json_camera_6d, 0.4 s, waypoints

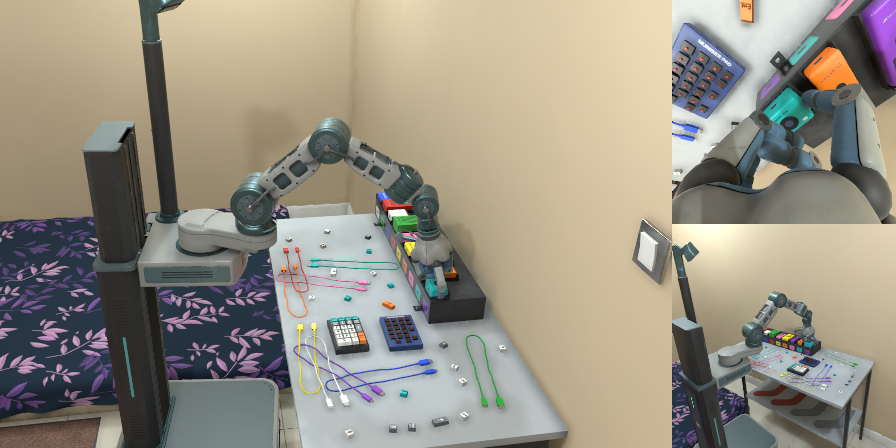R 274 165 1878, 18 85 49, 97 -23 4, 0, tips 0 21 129, 43 0 157, 0 -19 96, -43 0 156. Base. Camera 1115, 2 -89 -46
{"arm": {"position": [0.274, 0.165, 1.878], "rotation": [-0.149, -0.471, 0.869, 0.973, -0.228, 0.043], "gripper": 0.000, "thumb": [0.000, 0.021, 0.129], "index": [0.043, 0.000, 0.157], "middle": [0.000, -0.019, 0.096], "ring": [-0.043, 0.000, 0.156]}, "base": [0.000, 0.000, 0.000]}

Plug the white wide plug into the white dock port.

{"arm": {"position": [0.272, 0.150, 1.869], "rotation": [-0.149, -0.471, 0.869, 0.973, -0.228, 0.043], "gripper": 0.000, "thumb": [0.000, 0.027, 0.122], "index": [0.043, 0.000, 0.157], "middle": [0.000, -0.023, 0.098], "ring": [-0.044, 0.000, 0.156]}, "base": [0.000, 0.000, 0.000]}
